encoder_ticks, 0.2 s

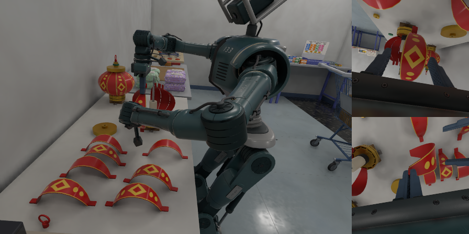R joints 93 11 -83 87 -87 98 -99, 444 18 1045, 0 0 -100, 6 100 0, 2. L joints 69 61 -87 102 136 -47 100, 436 127 956, 0 -86 -51, 100 -1 2, 76. Torso joints 419. Base. Camera 322 871 1319, -3 -91 -41, -100 0 8
3106,2168,1102,3039,1054,3159,916,2,2832,2737,1058,3208,3597,1513,3186,76,419,0,0,2048

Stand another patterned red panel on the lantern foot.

3111,2203,1104,3019,1056,3165,976,0,2859,2761,1042,3264,3508,1527,3185,76,419,0,0,2048
